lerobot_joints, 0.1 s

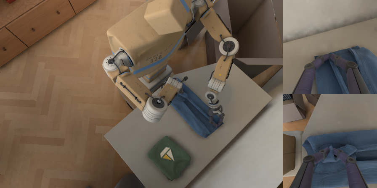R joints 105 4 -120 119 -37 -14 -157, 283 6 760, 4 40 -91, 100 -10 1, 0, tips 0 -7 147, 0 10 148. L joints 92 -3 -126 65 -28 -26 -128, 610 23 749, 70 -22 -68, -30 -95 0, 0, tips 0 8 147, 0 -8 148. Torso joints 389. Base. Camera 419 -417 1941, -22 17 -96, 65 76 -2
{"right_j1.pos": 105.0, "right_j2.pos": 4.3, "right_j3.pos": -120.3, "right_j4.pos": 119.3, "right_j5.pos": -37.0, "right_j6.pos": -14.2, "right_j7.pos": -157.0, "right_grip.pos": 0, "right_thumb_x.pos": 0.0, "right_thumb_y.pos": -7.0, "right_thumb_z.pos": 147.1, "right_index_x.pos": 0.0, "right_index_y.pos": 9.6, "right_index_z.pos": 148.0, "left_j1.pos": 91.5, "left_j2.pos": -3.2, "left_j3.pos": -126.5, "left_j4.pos": 65.2, "left_j5.pos": -28.2, "left_j6.pos": -26.3, "left_j7.pos": -128.0, "left_grip.pos": 0, "left_thumb_x.pos": 0.0, "left_thumb_y.pos": 8.2, "left_thumb_z.pos": 147.0, "left_index_x.pos": 0.0, "left_index_y.pos": -8.0, "left_index_z.pos": 148.4, "t1.pos": 389.4, "forward.pos": 0.0, "left.pos": 0.0, "turn_left.pos": 0.0}

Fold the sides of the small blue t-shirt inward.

{"right_j1.pos": 105.2, "right_j2.pos": 4.2, "right_j3.pos": -120.1, "right_j4.pos": 119.4, "right_j5.pos": -37.1, "right_j6.pos": -14.0, "right_j7.pos": -156.8, "right_grip.pos": 21, "right_thumb_x.pos": 0.0, "right_thumb_y.pos": -28.0, "right_thumb_z.pos": 146.1, "right_index_x.pos": 0.0, "right_index_y.pos": 27.6, "right_index_z.pos": 147.0, "left_j1.pos": 91.6, "left_j2.pos": -3.3, "left_j3.pos": -126.3, "left_j4.pos": 65.0, "left_j5.pos": -28.4, "left_j6.pos": -26.1, "left_j7.pos": -128.0, "left_grip.pos": 15, "left_thumb_x.pos": 0.0, "left_thumb_y.pos": 21.2, "left_thumb_z.pos": 146.0, "left_index_x.pos": 0.0, "left_index_y.pos": -21.0, "left_index_z.pos": 146.4, "t1.pos": 389.4, "forward.pos": 0.0, "left.pos": 0.2, "turn_left.pos": 0.0}
